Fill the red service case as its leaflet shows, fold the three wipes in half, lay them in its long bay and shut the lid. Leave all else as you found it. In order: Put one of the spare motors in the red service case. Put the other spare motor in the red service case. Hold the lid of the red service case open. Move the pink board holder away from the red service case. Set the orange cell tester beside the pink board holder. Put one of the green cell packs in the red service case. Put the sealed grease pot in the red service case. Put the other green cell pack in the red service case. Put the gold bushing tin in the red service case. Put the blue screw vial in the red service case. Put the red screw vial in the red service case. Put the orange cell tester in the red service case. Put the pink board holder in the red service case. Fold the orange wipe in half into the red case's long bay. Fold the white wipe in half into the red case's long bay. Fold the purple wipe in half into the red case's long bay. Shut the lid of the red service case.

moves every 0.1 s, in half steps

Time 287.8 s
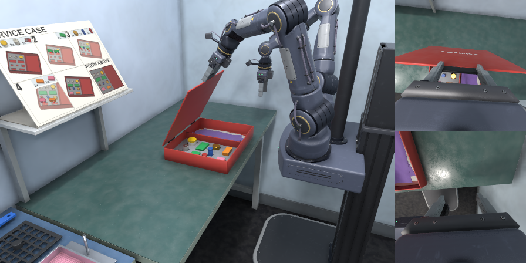C525 R585615623500600500543500590079e647512603 L512577560453585523543500590080e566509475

L541524480497500495500
L532518484
L522512490498500496500
L511504495
R501500497
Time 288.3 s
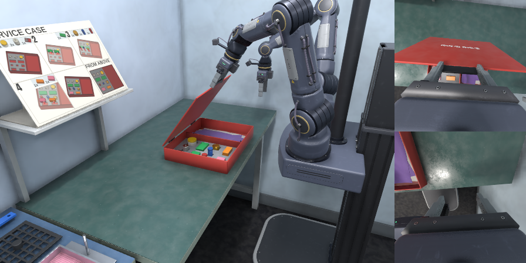C525 R585615623500600500543500590079e647512603 L519581557455587522543500590080e568509473

hold
hold
L510502497500500500506
L517508494499498498500
R502498499 L528516489498498496500
L537524485498500496500
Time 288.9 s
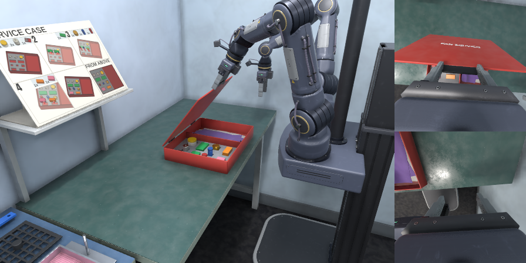C525 R585615623500600500543500590079e647512603 L522584556456587521543499590080e569508472

L546536480496500495500
L551544478497500493500
L551548478497498493500
L551552478497498493500
L546552480497500493500
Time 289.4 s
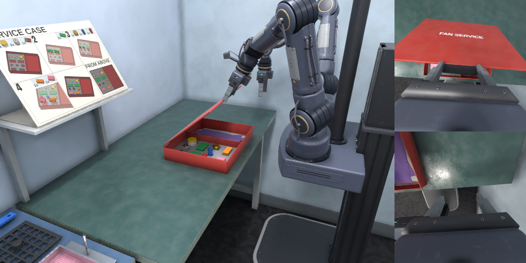C525 R585615623500600500543500590079e647512603 L533596550460590519543500590080e571508470

L544554481496500491500
L542558482496500491500
L541562483497498493500
L538564486497498493500
L534564488496498491500
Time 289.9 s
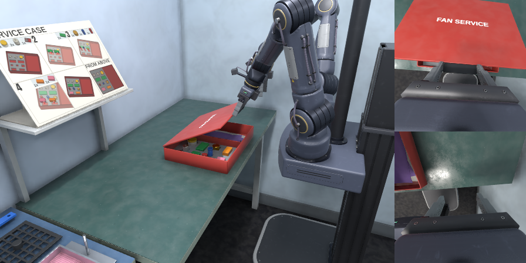C525 R585615623500600500543500590079e647512604 L543611545465592517543500590080e569508475

L531564490496500491500
L527566492497500493500e472510549
L523566491497498493500
L520564495497500493500
L515556495497500493500
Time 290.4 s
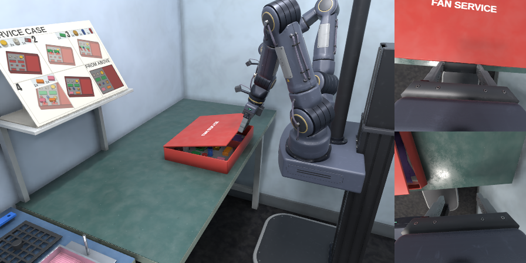C525 R585615623500600500543500590079e647511604 L549629543470594514543500590080e564510488

L513552498497500493500
L511542499
L509536500498500496500
L507528501497500495500
L507522501
